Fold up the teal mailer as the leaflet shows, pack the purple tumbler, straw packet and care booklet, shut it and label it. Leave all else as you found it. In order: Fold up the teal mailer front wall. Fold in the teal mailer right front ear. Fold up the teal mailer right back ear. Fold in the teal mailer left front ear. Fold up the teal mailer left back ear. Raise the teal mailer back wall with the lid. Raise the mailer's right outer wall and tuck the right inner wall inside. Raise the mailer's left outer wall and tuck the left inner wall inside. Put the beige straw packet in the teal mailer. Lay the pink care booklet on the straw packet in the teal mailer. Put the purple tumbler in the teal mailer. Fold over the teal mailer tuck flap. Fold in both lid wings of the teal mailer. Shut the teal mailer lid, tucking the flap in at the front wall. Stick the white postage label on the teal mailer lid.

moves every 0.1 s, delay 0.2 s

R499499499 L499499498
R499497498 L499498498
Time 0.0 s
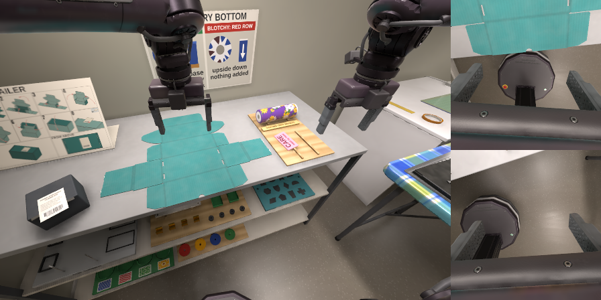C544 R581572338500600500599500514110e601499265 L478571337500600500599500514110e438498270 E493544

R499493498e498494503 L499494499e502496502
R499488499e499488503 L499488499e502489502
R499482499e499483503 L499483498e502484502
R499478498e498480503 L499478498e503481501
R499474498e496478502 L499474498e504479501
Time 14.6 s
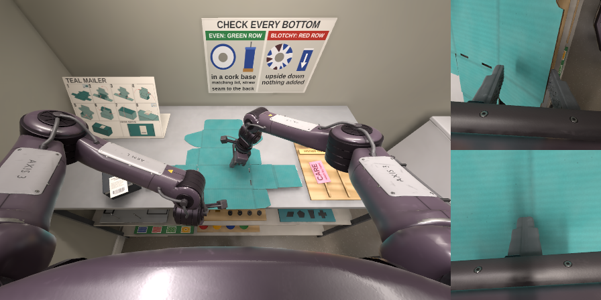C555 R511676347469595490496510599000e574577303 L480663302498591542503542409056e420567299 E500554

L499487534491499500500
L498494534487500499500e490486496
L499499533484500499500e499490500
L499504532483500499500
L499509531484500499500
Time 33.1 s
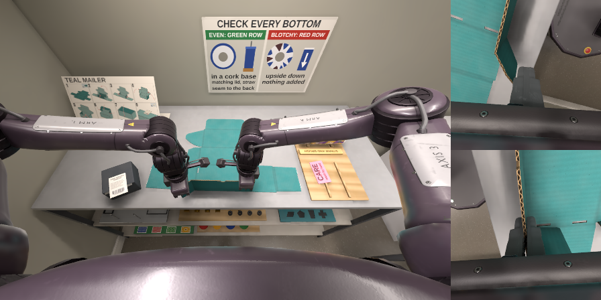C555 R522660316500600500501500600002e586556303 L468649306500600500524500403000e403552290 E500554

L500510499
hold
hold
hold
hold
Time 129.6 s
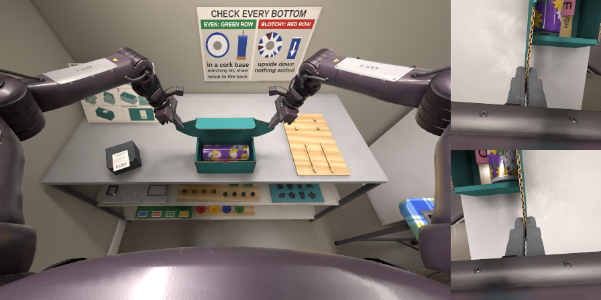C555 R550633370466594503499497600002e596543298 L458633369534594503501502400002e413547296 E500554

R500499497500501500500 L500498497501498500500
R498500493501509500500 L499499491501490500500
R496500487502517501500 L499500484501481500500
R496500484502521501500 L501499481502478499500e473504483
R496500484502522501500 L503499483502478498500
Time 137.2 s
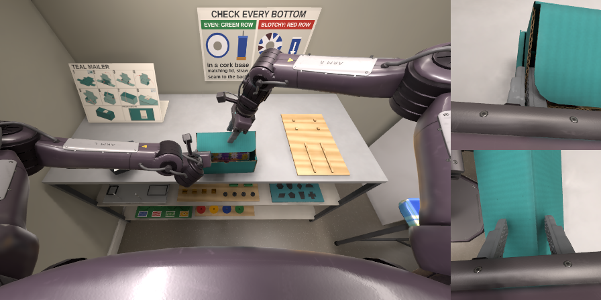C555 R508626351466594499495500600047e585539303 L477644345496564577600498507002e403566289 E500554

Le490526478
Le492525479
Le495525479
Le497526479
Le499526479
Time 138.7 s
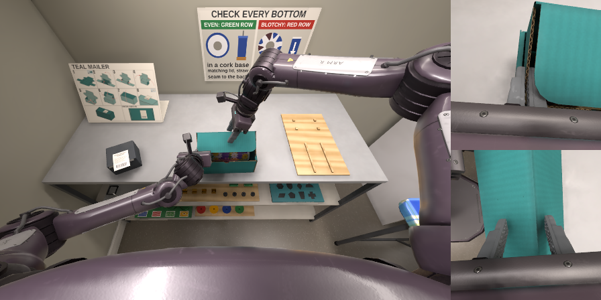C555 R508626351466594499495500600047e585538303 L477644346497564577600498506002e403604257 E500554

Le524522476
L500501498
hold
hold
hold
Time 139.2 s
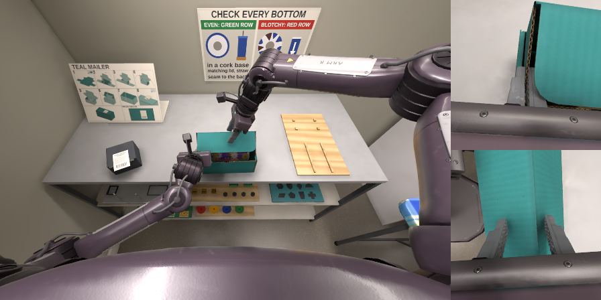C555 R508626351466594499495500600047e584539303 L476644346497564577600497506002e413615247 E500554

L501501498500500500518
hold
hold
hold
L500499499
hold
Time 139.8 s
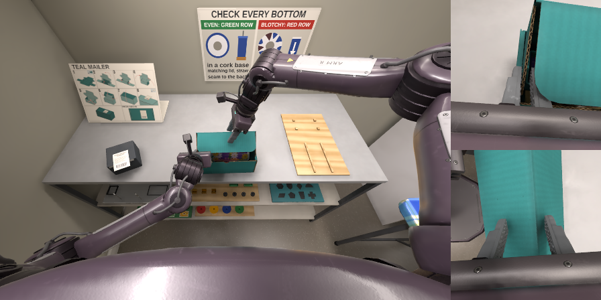C555 R508626351466594499495500600047e584539303 L476644345496564577600498506010e413615247 E500554

L500493492500500500504
L498482479
L498480477e493495503
L499490487e508507493
Le519515484
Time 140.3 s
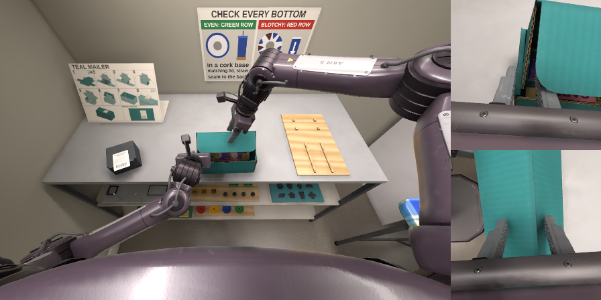C555 R508626351466594499495500600047e584539303 L476641341497564577600497506024e410613247 E500554

L501499499e524517480
Le526516479
Le527515479
Le529513478
Le532512478
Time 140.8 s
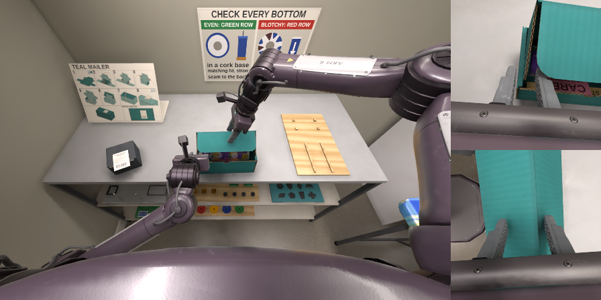C555 R508626351466594499495500600047e584539303 L476638338497564577600497506024e419619239 E500554

Le533510478
Le535507479
Le537505479
Le538502480
Le539500482
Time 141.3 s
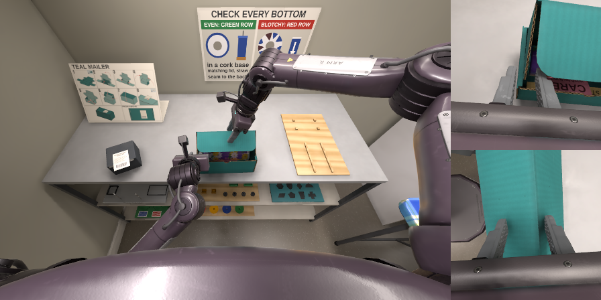C555 R508626352466594499495500600047e584538303 L476638338497564576600498506024e436625227 E500554

Le541497483
L498498497500500500504e537495484
L490490486500501504500e516496486
R500501498501500500500 L478483475501502509500e492498487
R501505495507500500500 L462486477501504516500e475499488
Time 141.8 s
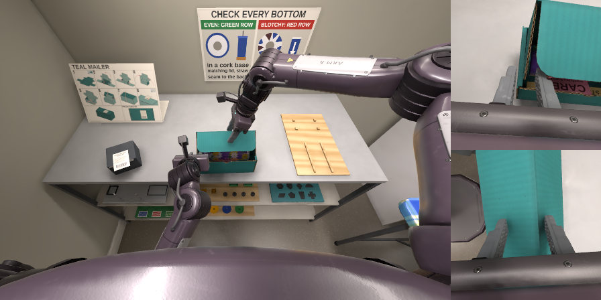C555 R508626352466594499495500600047e584539303 L476638338497564576600498506024e457624216 E500554

R502510493512500500500 L451494484501505522500
R501516495510500500500 L447499489501506525500
R501520499505500500500 L447500491501506526500
R501520502 L446500492501506526500
R500518502501500500500 L447500492501506525500
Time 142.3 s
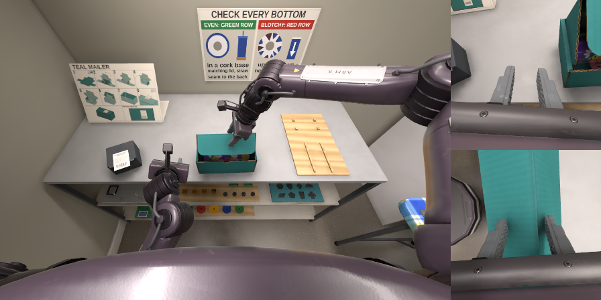C555 R508629351465593510495488599048e590540302 L458633329485561578597525499028e443622208 E500554

R500515498506500499500 L449500492502506525500
R500512494512500499500 L452502492502506525500
R501513492514501500497e510505496 L457506493501506525500
R501513492514501500509 L462509495501506525500
R501513493514500499500 L466512497501506525500
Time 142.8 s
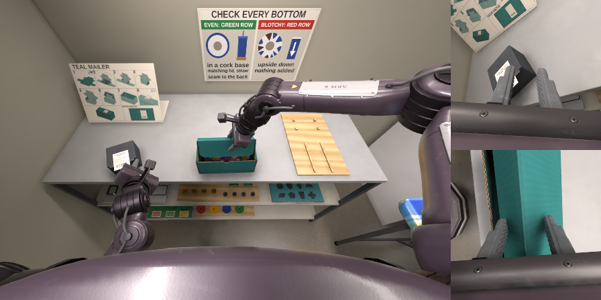C555 R508638350466592521495476597048e592545301 L426634324466546582569572489028e417610197 E500554

R501512493511500499512 L469515499501506525500
R501508491495500500500 L471517499502506525500
R501503490479499501506 L472521500502505524500
R501502488475499501500 L478534505501504518500
R501503488478500501500e487498506 L485542510500502510500
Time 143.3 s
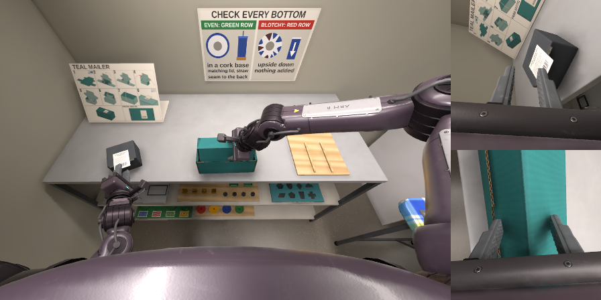C555 R508643347467586539495458590061e595548300 L408640323459528587531594484028e406602197 E500554

R501510487482500500500e486502507 L493528507500501504500
R501516487486500500500
R501518489491500500500 L502500498
R501516494496500500500
R501509497
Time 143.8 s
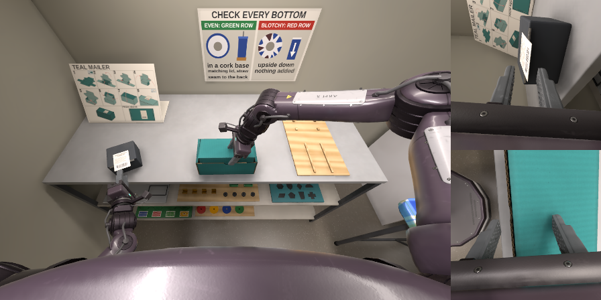C555 R509647342466594504495494600066e589549302 L399656326459517589507599485028e408607202 E500554

hold
R501502498
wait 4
L501499501
hold
hold
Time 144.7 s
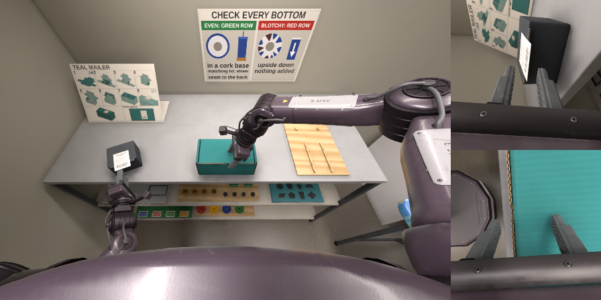C555 R509651341466594500495499600066e588552303 L400656326459517589507598484028e408607202 E500554

hold
L497503507
L492507515
L491505517
L493502515
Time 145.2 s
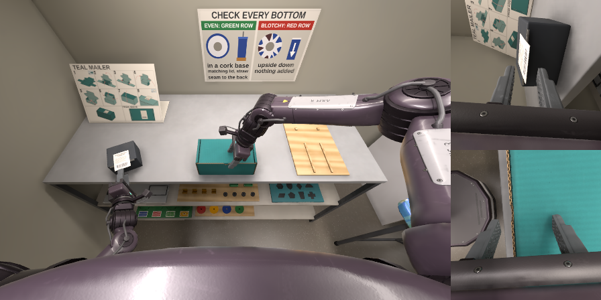C555 R509651341466594500495499600066e588552303 L398658329459517589507598484028e408608204 E500554

L495500512
L496500510
L498499506
hold
hold
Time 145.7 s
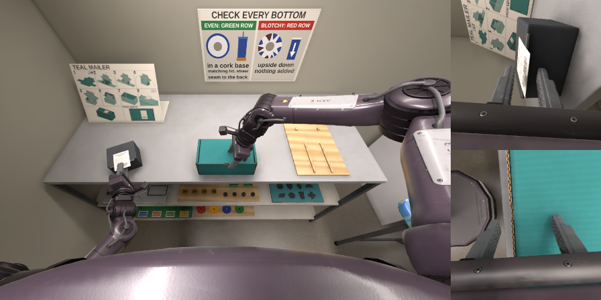C555 R509651341466594500495499600066e588551303 L395659336459517589507599484028e409610210 E500554

L501498499500500500496
hold
hold
hold
hold
L501499499500500500496
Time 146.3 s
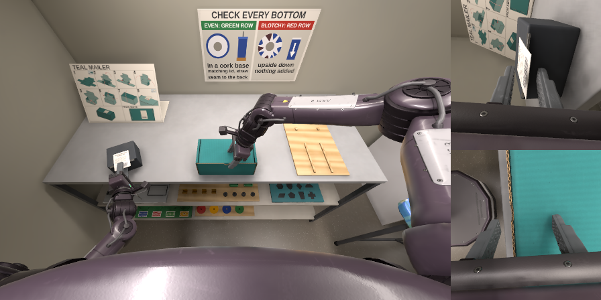C555 R509651341466594500495499600066e588552303 L395659336459517589508598484028e408611210 E500554

hold
L501499499500500500496
hold
L500499499500500500496
hold
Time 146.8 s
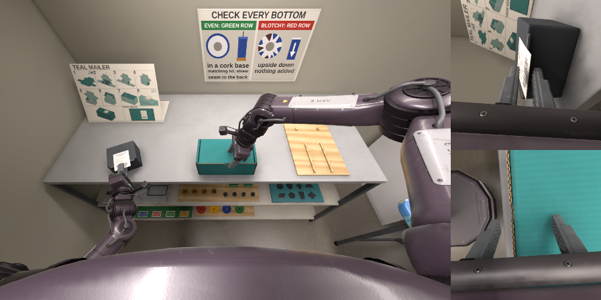C555 R509651341466594500495499600066e588551303 L395659336459518589508598484016e408610210 E500554

L501499499500500500497
hold
L501499499500500501497
hold
L501500500500500500497
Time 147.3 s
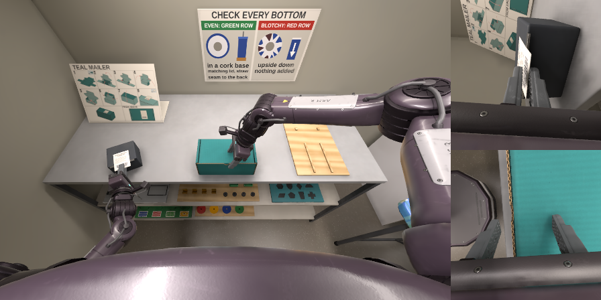C555 R509651341466594500495499600066e588551303 L395659336459518589508598484008e408610210 E500554

hold
hold
hold
hold
R501493498 L502494497
R502483499499500499493 L503486494
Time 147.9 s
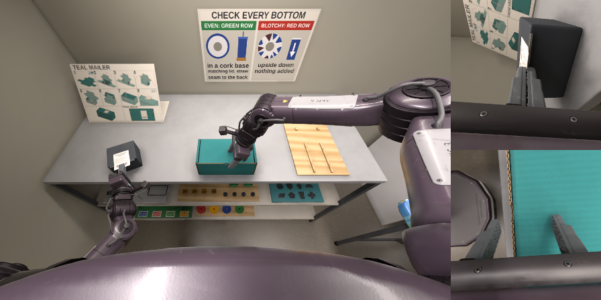C555 R509651341466594500495499600066e588552303 L394658336458516589507599485000e408611210 E500554

R506475508 L505478490
R513474516500501499500 L506473487
R519478524 L507471486e487487490
R522483530500501499500e495489501 L507469486
R523486533500502498493e492489502 L511467485
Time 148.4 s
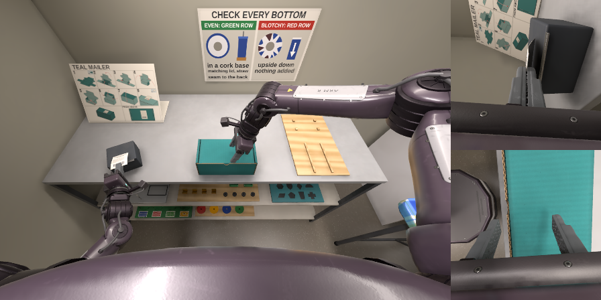C555 R512643345467594499496500600066e589547302 L396650333459518589507598484000e405606205 E500554

R521487531 L518467485501501500500
R514492517500501499493 L533477493501503500500
L549490503500505500500
R502499499501500500493 L556496508500506500500
L557499509501506500500
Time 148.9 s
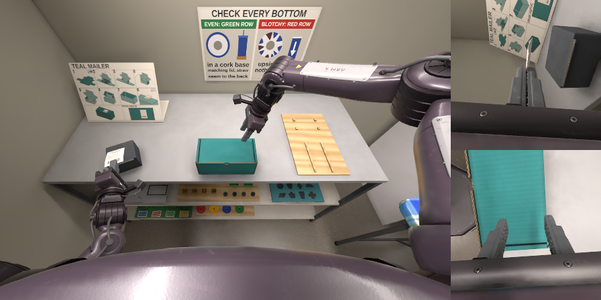C555 R522634360469595499498500600046e587541303 L406634326461518590507598484000e402599199 E500554

R500500499500500500493 L557499509501507500500
L557500509500507500500
R500499498500500500493 L557500509500506500500
L557499509500506500500
R501499499500500500493 L557499508500507500500
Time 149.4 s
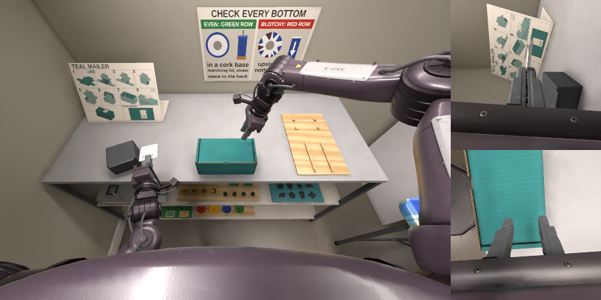C555 R522634360469595500498500600032e586541303 L436633332472518594505598483000e415613204 E500554

L557500508500507500500
R500500499500500500493 L556500509500506500500
L556500509500506500500
R500499499500500500496 L556500508501507500500
L556499508501507500500
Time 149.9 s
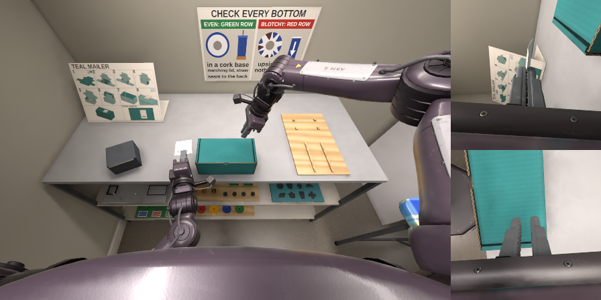C555 R522634360469595500498500600011e586541303 L468633338482518597503598482000e433622212 E500554

R500499498500500500497 L556499508500506500500
L554500508500506500500
L549500507500506500500
L540500506500505500500
L522499503
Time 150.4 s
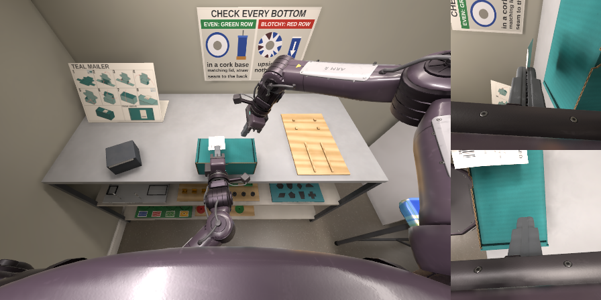C555 R522634360469595499498500600000e586541303 L499633343494517598501599483000e450626222 E500554

hold
R498499499
hold
hold
hold
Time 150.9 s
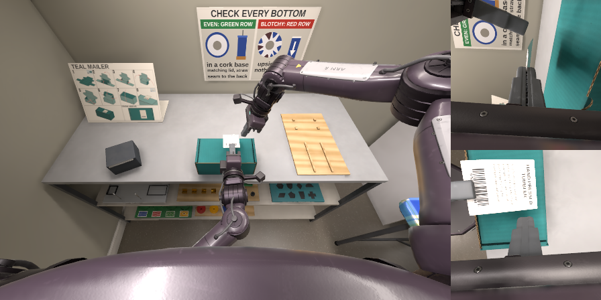C555 R522634360469595499498500600000e586541303 L510633345498517599500599483000e457626225 E500554

L498500499
R499500498
R498500498 L498500498
hold
hold
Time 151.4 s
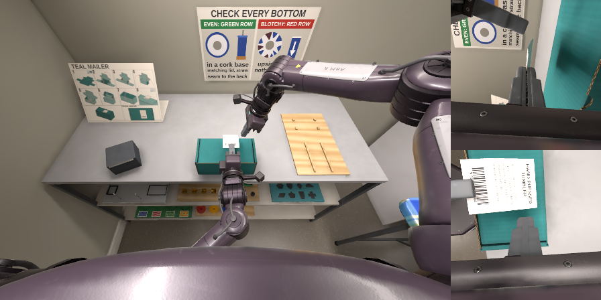C555 R521634360469595499498500600000e586541303 L509633345498517599500599483000e456626225 E500554

hold
R488503500 L499511499500501500500
R477507500 L500521499
R472510500 L499523499
R473510500 L499520499
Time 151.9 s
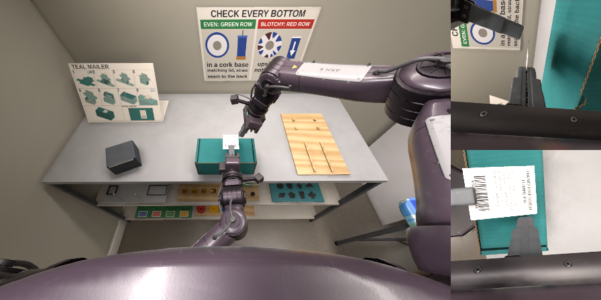C555 R518636360469595499498500600000e584542304 L509637345499517599500599483000e455626225 E500554

R481515500 L499517499
R489520499 L500513498
R496521499 L500507498
R499517499 L500502499
R500514499
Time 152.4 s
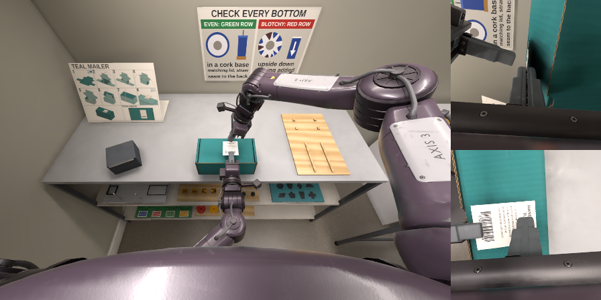C555 R508645360469595499498500600000e575548306 L510646345499517599500599483000e456626225 E500554

R500511499 L500499499500500500510
L500499499500500500508
R500503499
hold
hold
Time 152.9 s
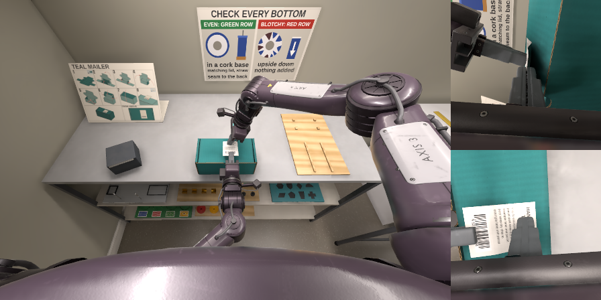C555 R508650361469595499498500600000e573552307 L510647345499517599500599483000e456626226 E500554

hold
hold
hold
hold
hold
L499499500
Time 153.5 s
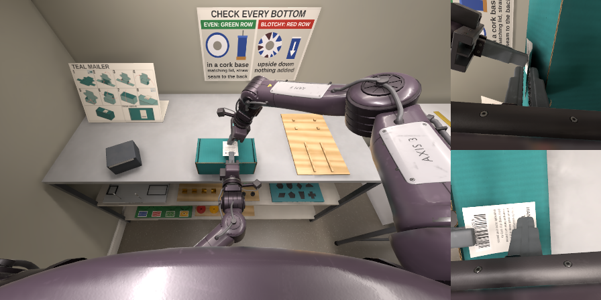C555 R508650361469595499498500600000e573552307 L510647345499517599500599483006e456626226 E500554

hold
hold
hold
L500497491
L499495481
L493492475
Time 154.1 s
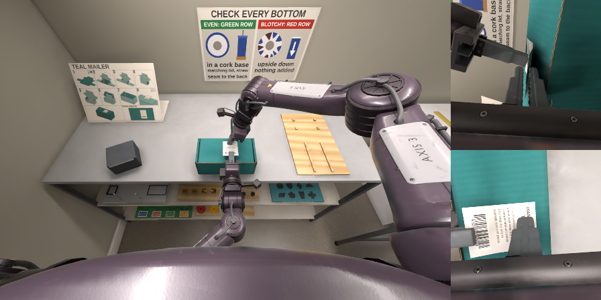C555 R508650361469595499498500600000e573552307 L510647345499517599500599483006e456626226 E500554

R500502499 L486490473
R500496499 L477488473
R500489498e501491501 L470487476500500500540
R499490489 L464487483500500500540
R499498479 L460488490500500499540
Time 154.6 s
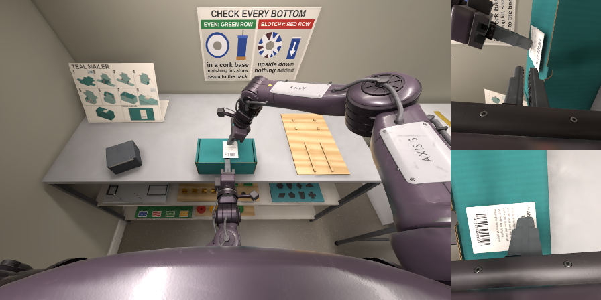C555 R508649361469595499498500600000e573552307 L504642332499517598500598483006e448625216 E500554

R500507484 L458490495501500500540
R501511494 L458491497501500500540
R500508499 L458491498500500500534
R500501500 L458491498
R500495500 L458492498
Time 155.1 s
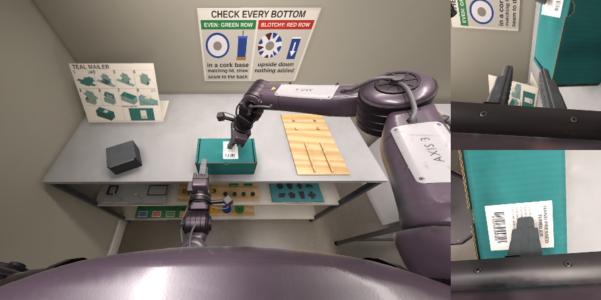C555 R508650355469595500498500600000e577551306 L483637327500517598500598483040e428620209 E500554

R500489498 L461492499
R500491489 L476494499
R500498480 L493497498
R502506484
R502511494
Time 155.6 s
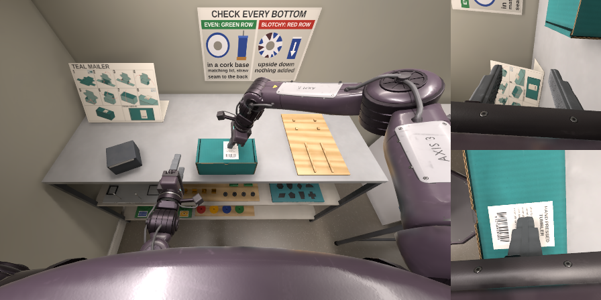C555 R508648353469595499498500600000e580550305 L463633326500518598500598482060e411610205 E500554

R501509499
R500502500
R500495500
R500489498
R500491488e506491499
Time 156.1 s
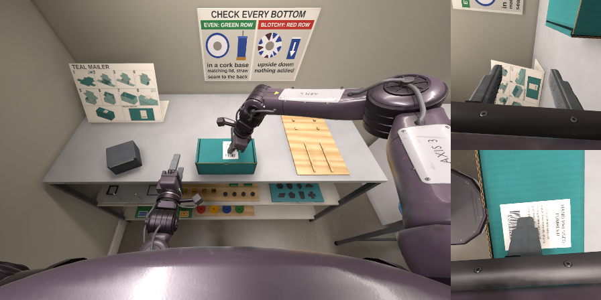C555 R508651350469595499498500600000e581551306 L462632326499518598500598482060e410610206 E500554

R501499480e508497497
R501506485e505502500
R501511493e499506501
R500508499e497505502
R501500500500500500540e500502501
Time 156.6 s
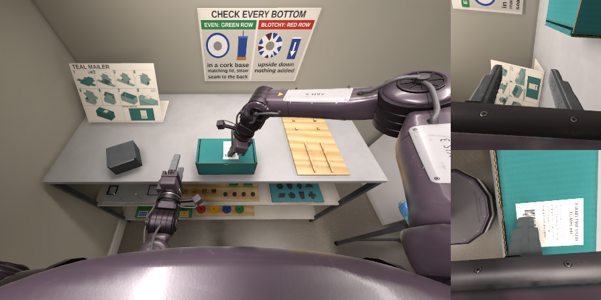C555 R508649344469595500498500600000e584550304 L463632326499517598500598483060e410610206 E500554

R508486499501500500540e509492497
R517471497500500500540
R530470494500500500540
R542480492500500500540
R546485492500500500528
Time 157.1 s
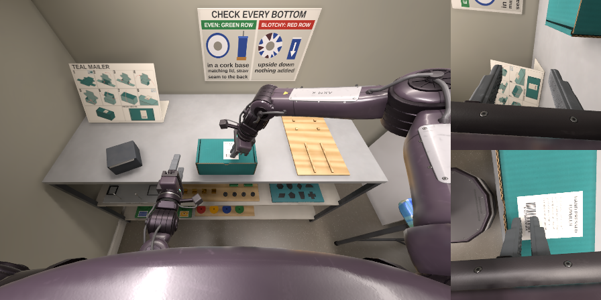C555 R511647344469595500498499600010e589547302 L463633326499518598500598482060e411610205 E500554

R546485493
R545485493e528488478
R544485492
R544484492
R541485493
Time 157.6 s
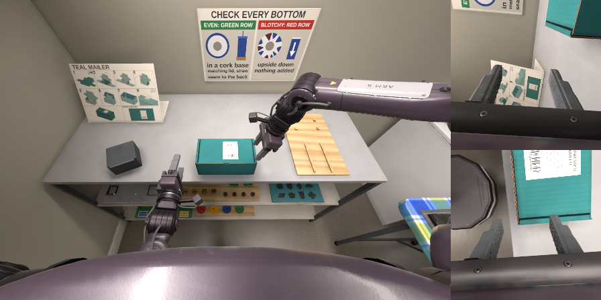C555 R536635341469595500499499600060e607540291 L462633326499518598500598482060e410610206 E500554

R525491495
R508497498 L500500499
hold
hold
hold
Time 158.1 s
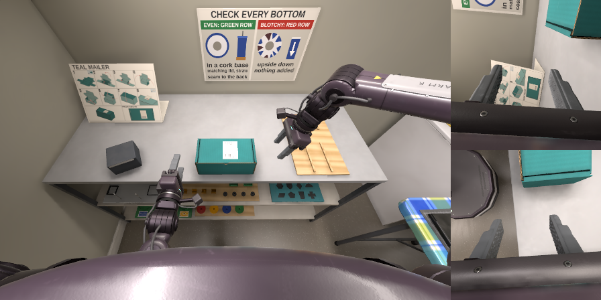C555 R552630338469595500499500600060e616538282 L462632326499518598500598482060e409610206 E500554

hold
L500499497
L500500497
hold
hold
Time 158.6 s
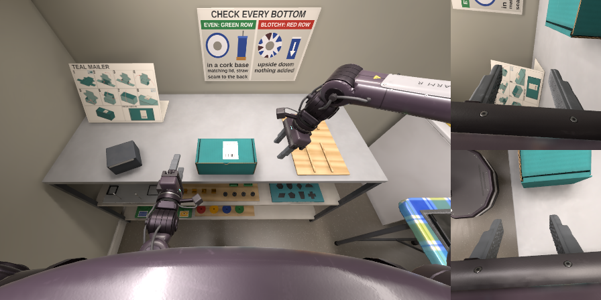C555 R552630338469595500498500600060e616538282 L462632326499518598500598482060e410610206 E500554

hold
hold
hold
hold
hold
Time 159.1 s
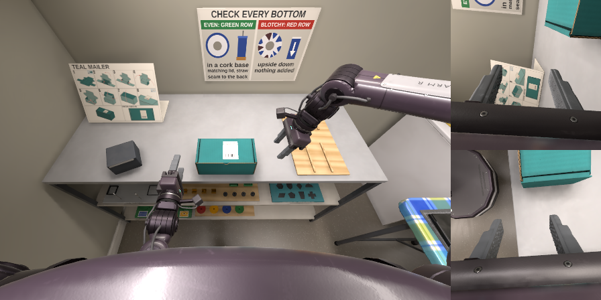C555 R552630338469595500498500600060e617538282 L463633326499518598500598482060e410610205 E500554

hold
hold
hold
hold
hold
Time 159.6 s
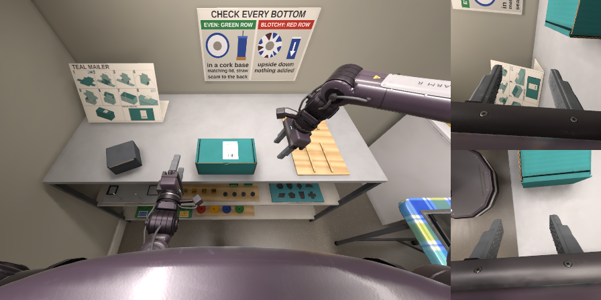C555 R552630338469595500498500600060e616538282 L463633326499518598500598482060e410610205 E500554

done
